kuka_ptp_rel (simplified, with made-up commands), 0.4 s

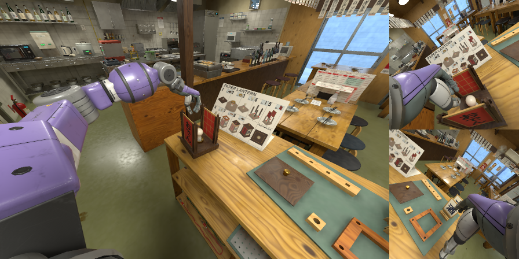R joints 85 88 -37 121 -97 82 -148, 420 -360 354, 0 0 -100, 100 0 0, 96, tips 15 -12 123, 21 106 124, 4 106 125, -13 107 122. L joints 93 75 -65 88 85 -57 2, 553 420 247, 6 -4 -100, -98 17 -6, 14, tips 15 -32 124, 24 -61 125, 6 -61 125, -10 -40 66. Torso joints 471. Base. Head 40 37. Camera 133 56 554, 61 51 -60, 65 -76 0

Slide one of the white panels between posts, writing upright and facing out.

R: PTP_REL {A1 0.01, A2 0.02, A3 0.02, A4 0.06, A5 0.01, A6 0.02, A7 0.04}
L: PTP_REL {A1 4.15, A2 -12.27, A3 -1.25, A4 -4.89, A5 -18.76, A6 -7.18, A7 24.25}
L: GRIP(14.1)
